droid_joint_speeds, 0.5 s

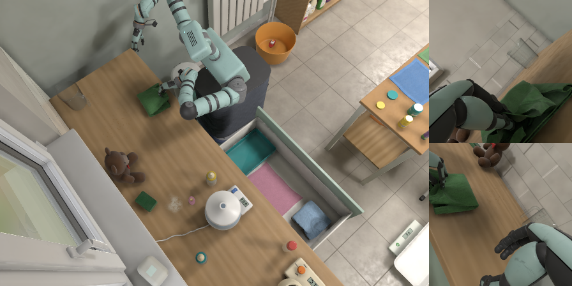R joints 86 128 -35 127 146 -77 34, 416 -314 409, 0 0 -100, 92 40 0, 36, tips 13 15 104, 17 64 105, 3 64 106. L joints 126 31 -88 135 86 -139 173, 457 -55 290, 57 -11 -82, -80 15 -58, 0, tips 14 -35 106, 19 -47 107, 4 -42 107. Torso joints 97. Base. Camera 732 912 1883, -20 -32 -93, -82 57 -1

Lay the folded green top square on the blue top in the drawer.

[0.01, 0.01, 0.01, 0.00, 0.02, -0.01, 0.00, 0.55, 0.000, 0.000, 0.000, 0.000, 0.000, 0.000, 0.000, 0.000, 0.000, -0.07, 0.00, 0.07, 0.00, 0.04, -0.10, 0.00, 1.00, 0.000, 0.000, 0.000, 0.000, 0.000, 0.000, 0.000, 0.000, 0.000, -0.003, 0.000, 0.000, 0.000]
